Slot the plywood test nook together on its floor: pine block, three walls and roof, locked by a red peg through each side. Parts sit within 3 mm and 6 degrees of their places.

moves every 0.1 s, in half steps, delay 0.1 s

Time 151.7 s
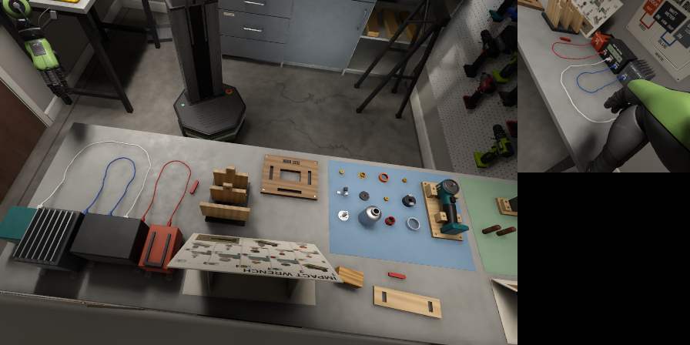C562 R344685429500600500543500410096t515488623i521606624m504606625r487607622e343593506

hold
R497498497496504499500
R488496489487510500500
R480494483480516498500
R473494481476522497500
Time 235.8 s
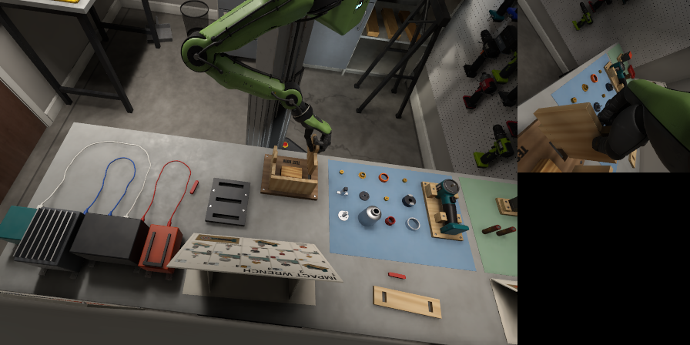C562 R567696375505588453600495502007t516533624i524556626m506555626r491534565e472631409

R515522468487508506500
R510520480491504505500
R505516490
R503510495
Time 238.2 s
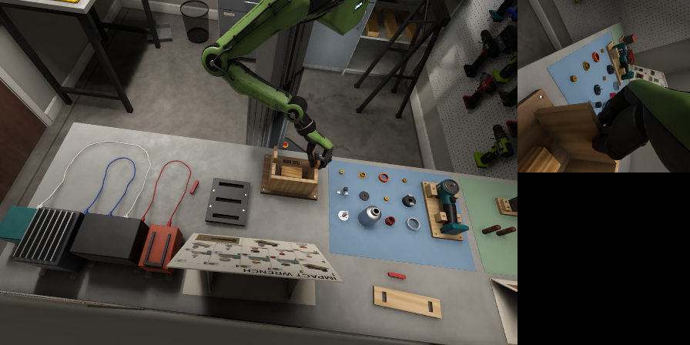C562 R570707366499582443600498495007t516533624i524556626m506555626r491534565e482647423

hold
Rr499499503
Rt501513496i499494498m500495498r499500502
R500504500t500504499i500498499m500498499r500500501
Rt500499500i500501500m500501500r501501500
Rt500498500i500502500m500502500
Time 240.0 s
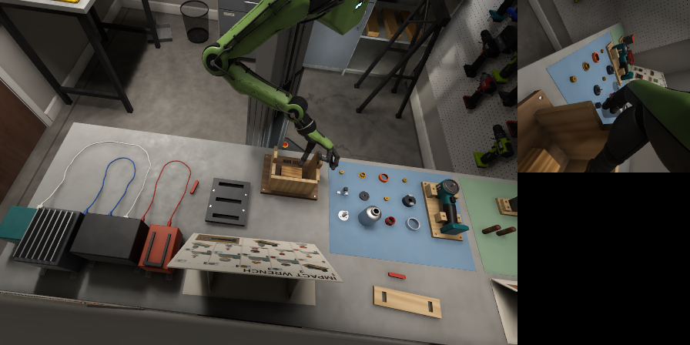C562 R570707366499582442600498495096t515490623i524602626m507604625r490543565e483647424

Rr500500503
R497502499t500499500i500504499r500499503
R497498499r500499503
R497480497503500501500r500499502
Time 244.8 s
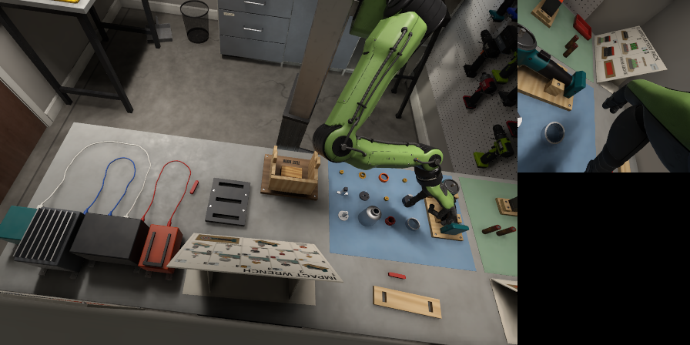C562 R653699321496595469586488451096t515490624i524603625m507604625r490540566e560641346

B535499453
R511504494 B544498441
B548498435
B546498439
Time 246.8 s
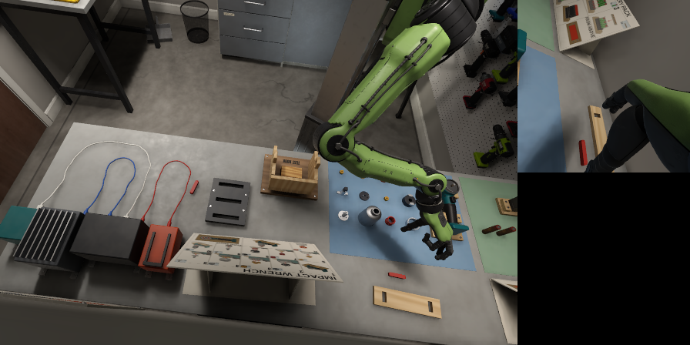C562 R643700296488595472568487428096t515490624i524603625m507604625r490540566e561641346

R498524448504532492500
R499524446506534492500
R498522448506536492500
R499518450506536492500
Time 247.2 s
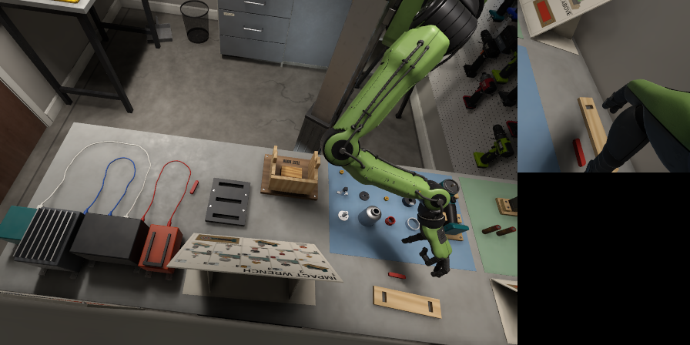C562 R642705286488597478550487415096t515490624i524603625m507604625r490540566e568647346

R497518451506534492500
R497518453506534492500
R495518453506534492500
R497518453505534490500
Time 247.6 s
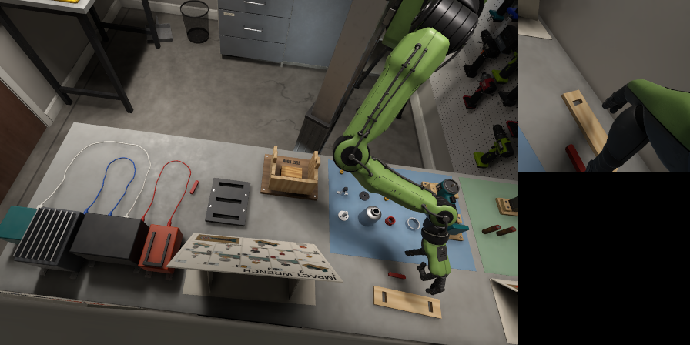C562 R642710276489598485526489404096t515490624i524603625m507604625r490540566e577652345

R495520451506536492500
R496524449506536492500
R496528449506534492500
R496532449506528492500
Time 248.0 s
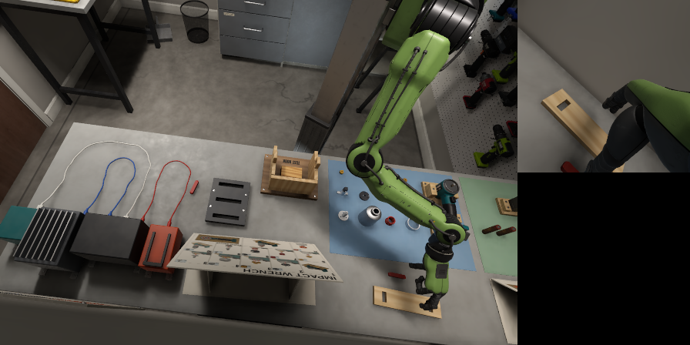C562 R641715267492599493499492400096t515490624i524603625m507604625r490540566e588655342

R496534455506522492500
R494534468504516494500
R494528483503510495500
R498516492501504497500
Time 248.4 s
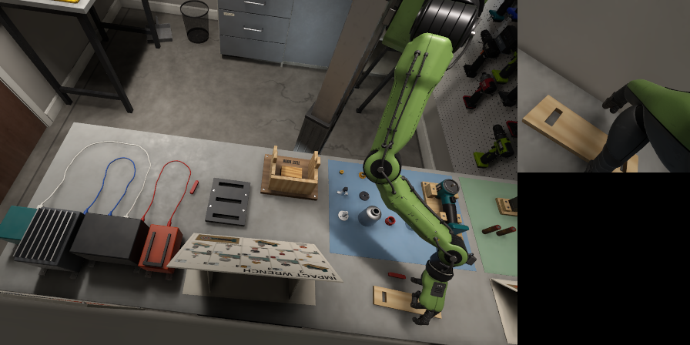C562 R641722258497600498482498402096t515490624i524603625m507604625r490540566e600655338

hold
hold
hold
hold
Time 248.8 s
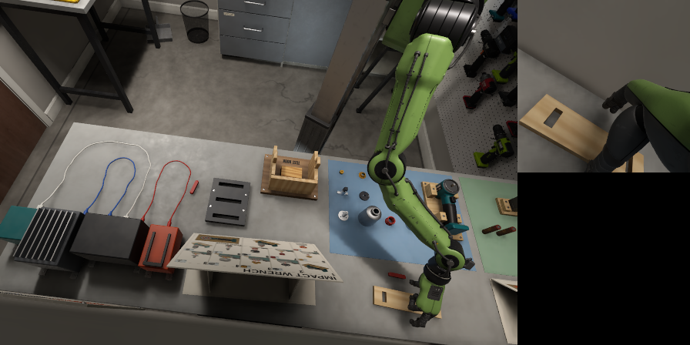C562 R641724257498600499480499402096t515490624i524603625m507604625r490540566e602655338

R498516501501498497500t500506501i500497500m500495500
R498534501t500507501i500496500m500494500
R501540502503498497500i500496500m500494500
R500532500503498497500t500504500i500495500m500494501
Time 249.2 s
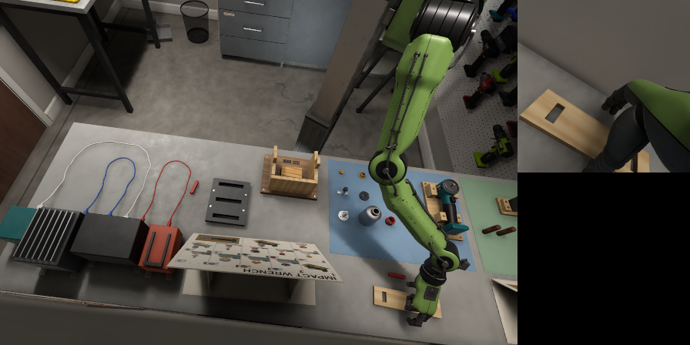C562 R640729257500600500481500402089t515496625i524599625m507599625r490540566e603655338

R500518500t500504500i500495500m500494501
Ri500495500m500495500
Rt500503500i500496500m500495500
Rt500503500i500495500m500495500
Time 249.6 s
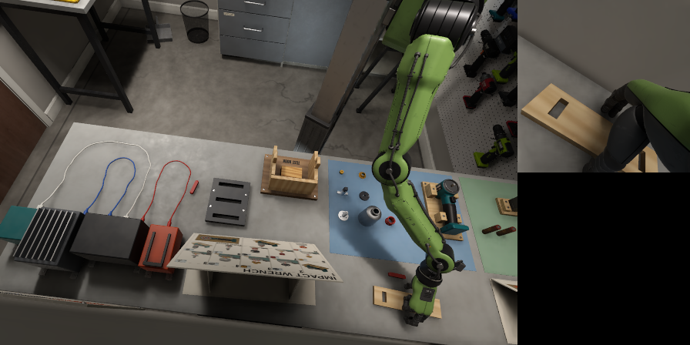C562 R640732257501600500482500402078t515500625i524593625m507594625r490540566e605656338

Rt500503500i500495500m500495500
Rt500503500i500495500m500495500
Rt500503500i500495500m500495500
Rt500503500i500495500m500495500
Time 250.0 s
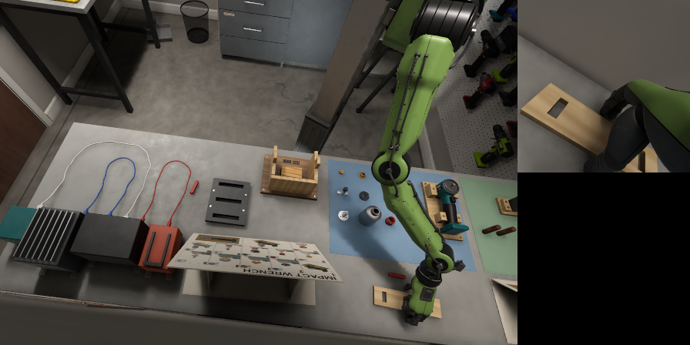C562 R640732257501600500482500402069t515504625i524587625m507589625r490540566e605656338

R503502501t500503500i500495500m500495500
Rt500503500i500495500m500495500
Rt500503500i500495500m500495500
Rt500503500i500495500m500495500
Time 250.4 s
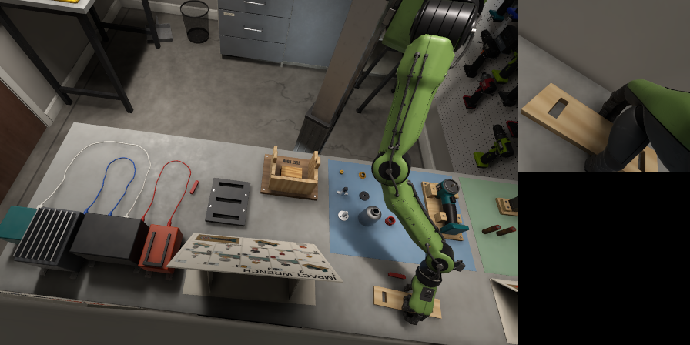C562 R640732257501600500482500402060t515507625i524581625m507584625r490540566e605656338

Rt500504500i500495500m500495500
Ri500495500m500495500
Rt500504500i500499500m500495500
Rt500501500m499500500
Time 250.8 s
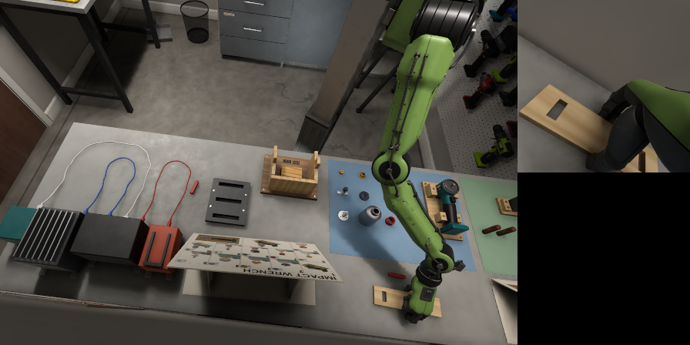C562 R640732257501600500482500402054t515510625i524578626m507578625r490540566e605656338

Rt500507499i500496499m500498499r500500499
Rt501514499i499493499m500495499r500500497
Rt501518498i499491499m500492499
Rt501516498r500500497
Rt501518498i499489499m500490498r500497499
Rr500497499
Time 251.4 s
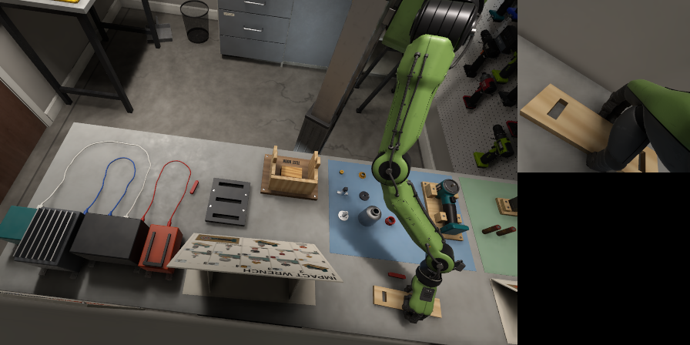C562 R640732257501600500482500402051t515512624i524578625m506578625r490540563e605656338

hold
Ri500492499r500498501
hold
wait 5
R503484501498500501500
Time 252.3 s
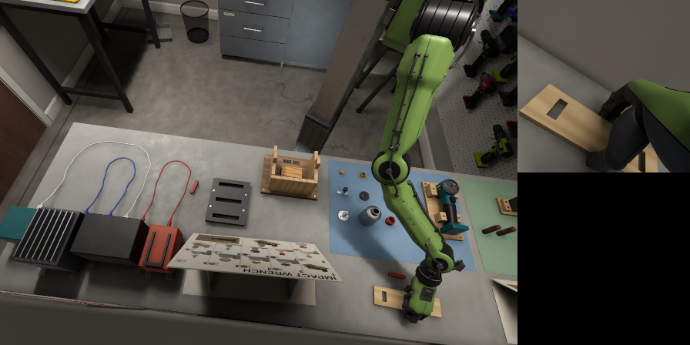C562 R640732257501600500482500402051t515512625i524578626m507578625r490536564e605656338

R503464501497502503500
R501438502495504504500
R502422506493506504500
R502410514493506504500
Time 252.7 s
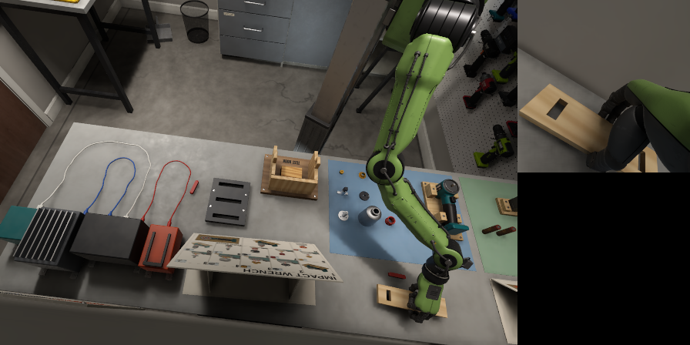C562 R640723257499600498480497402051t515512625i524578626m507578625r490536564e601655338

R504406524494506506500
R505408536494504506500
R505414549494502506500
R506428565495498504500
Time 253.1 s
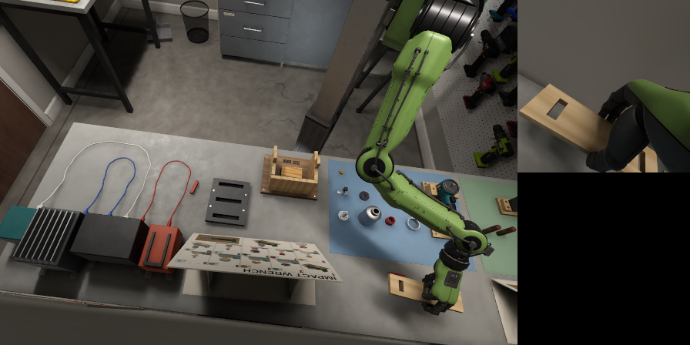C562 R641703263495600492477491403051t515512625i524578626m507578625r490536564e592653337

R506442576497494503500
R506460578498492501500
R506474572502492499500
R506486559502492499500
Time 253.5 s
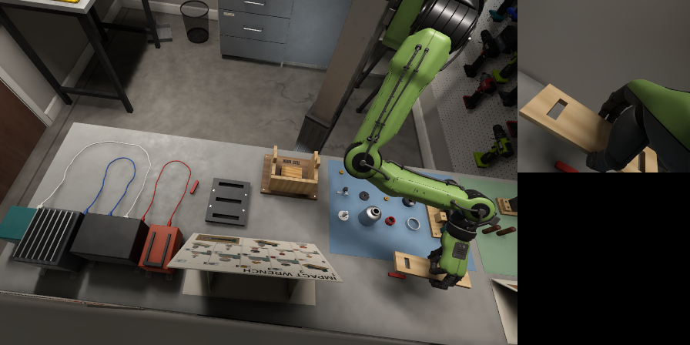C562 R641692278494599489481488403051t515512625i524578626m507578625r490536564e583651339

R506492544502494499500
R504498524502496499500
R503502510
hold
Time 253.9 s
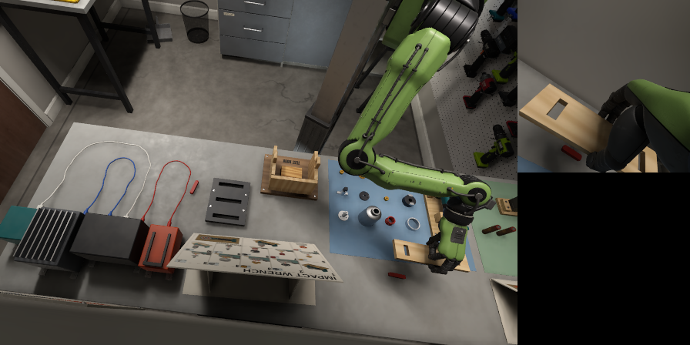C562 R642691285495599490485489402051t515512625i524578626m507578625r490536564e579651342

hold
hold
hold
B497500500
B490500497
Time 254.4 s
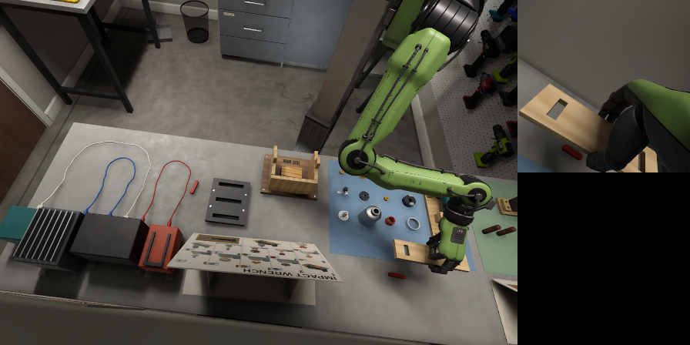C562 R642691285495599490485490402051t515512625i524578626m507578625r490536564e579651342

B479500495
B468500493
B458500491
B449500488
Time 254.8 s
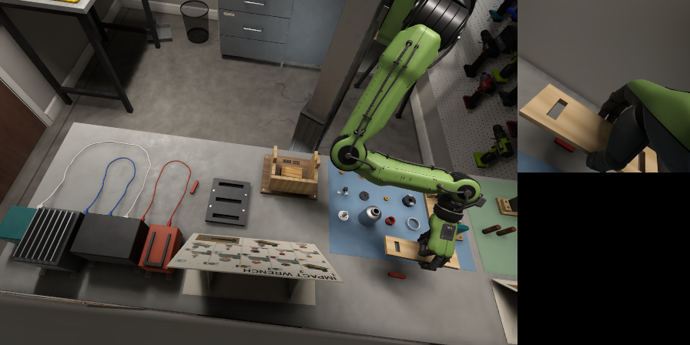C562 R634691289494599491483490402051t515512625i524578626m507578625r490536564e571651347

B442501486
B436501484
B433501483
B432501482
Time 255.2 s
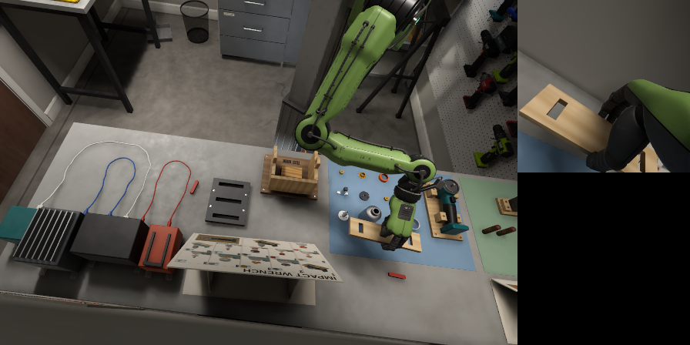C562 R607691302494599491478490403051t515512625i524578626m507578625r490536564e548651363

B432501481
B434501482
B438501483
B444501484
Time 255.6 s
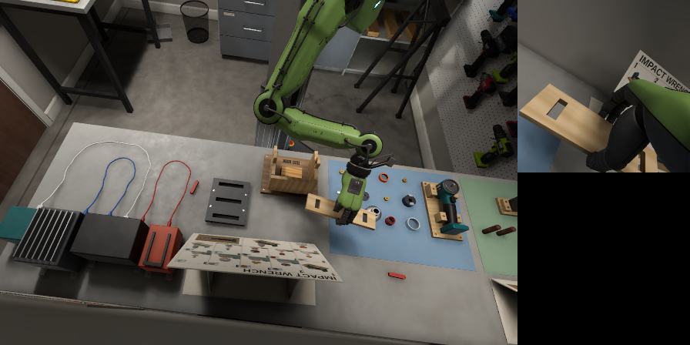C562 R576691319494599491473490404051t515512625i524578626m507578625r490536564e520651383

B452500487
B462500490
B472500492
B482500494
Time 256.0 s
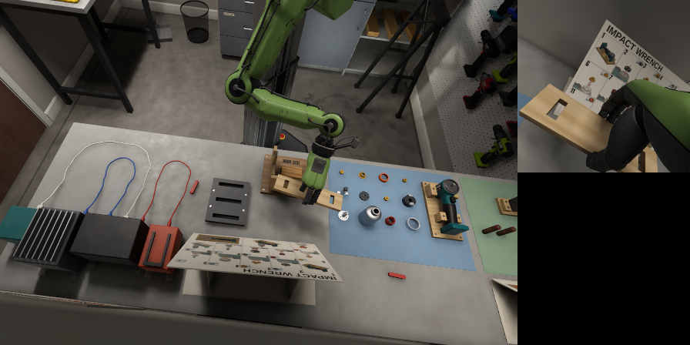C562 R554691333494599491470489405051t515512625i524578626m507578625r490536564e501651398

hold
hold
hold
hold
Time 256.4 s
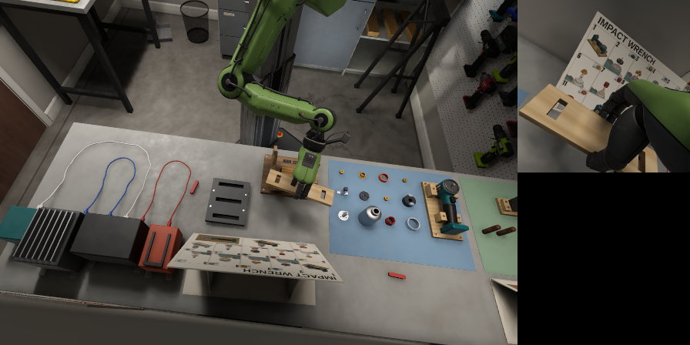C562 R550691336493599491469490405051t515512625i524578626m507578625r490536564e497651402

R499498503
hold
hold
hold
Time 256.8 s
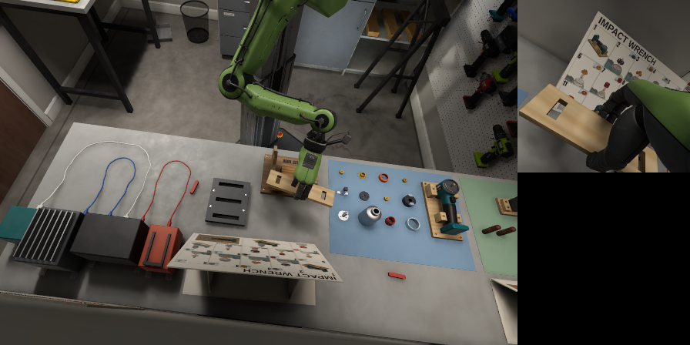C562 R550691336493599491469490406051t515512625i524578626m507578625r490536564e497651402

hold
hold
R499498504
R500496525500498500500
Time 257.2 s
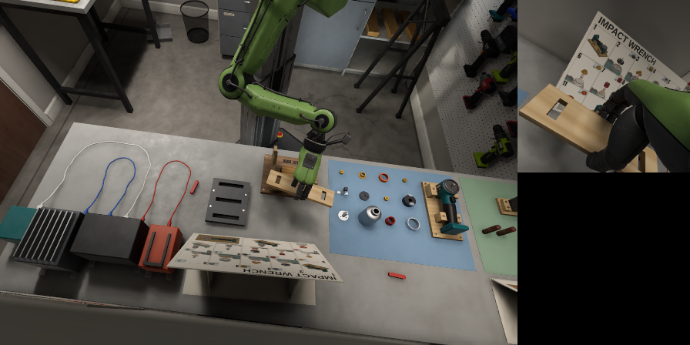C562 R550691335493599491469490406051t515512625i524578626m507578625r490536564e497651402

R501494550502494499500
R501490575503488497500
R502490590503486497500
R500492592505484496500
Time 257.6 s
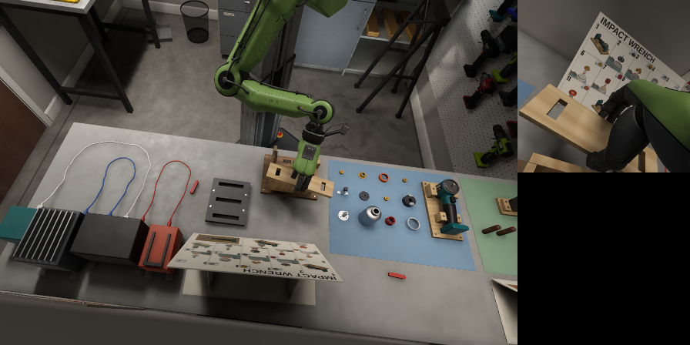C562 R550690345494600492473491404051t515512625i524578626m507578625r490536564e492650405

R502498584506484494500
R502508566506486494500
R503514549507488496500
R502518533506492498500
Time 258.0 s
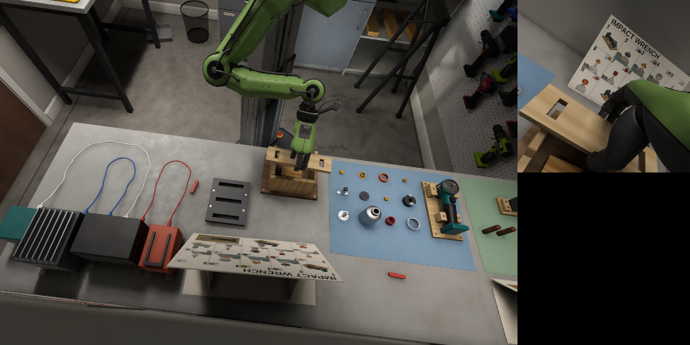C562 R550689362499600495484495402051t515512625i524578626m507578625r490536564e484648412

R502516518504494499500
R501512510504496499500
R502508506
hold
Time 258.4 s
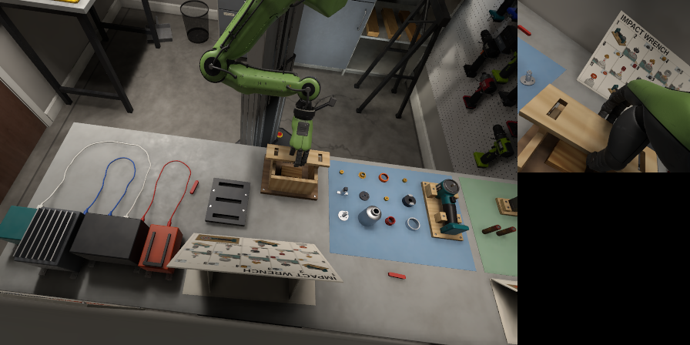C562 R550692366500600498488498401051t515512625i524578626m507578625r490536564e482647415

hold
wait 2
R502502499
R502504499
R500506500
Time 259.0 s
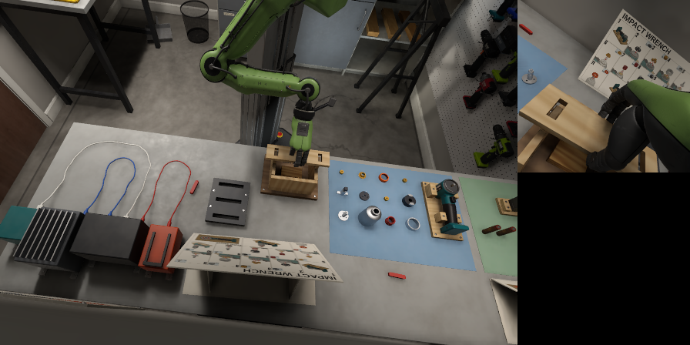C562 R550693367500600499489499401051t515512625i524578626m507578625r490536564e482648416

R500506500502500499500
R501508502
R500510500
R500514500502500499500
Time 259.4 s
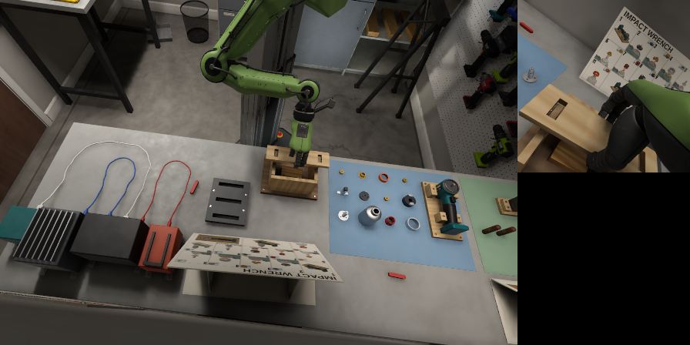C562 R550694367501600499489500401051t515512625i524578626m507578625r490536564e482649417

R500516500
R503516501502500499500
R500516500503500501500
R500514500503500501500
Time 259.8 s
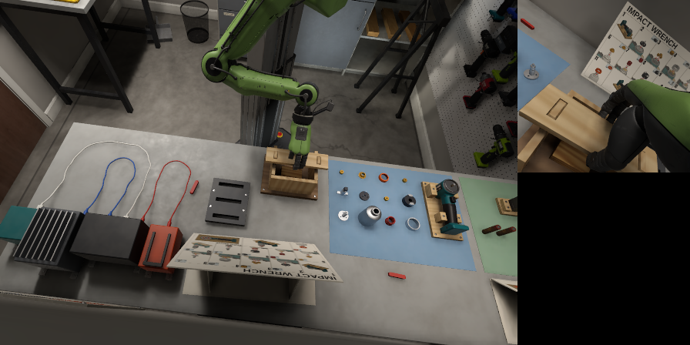C562 R550698367501600501489501401051t515512625i524578626m507578625r490536564e483650418

R500514500502500499500
R500516500502500499500
R500516500502500499500
R502514499502500499500
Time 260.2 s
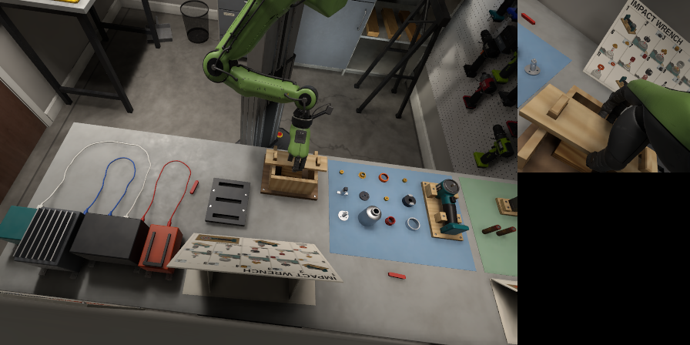C562 R550701367501600503489503401051t515512625i524578626m507578625r490536564e483651419

hold
R501504502
hold
hold
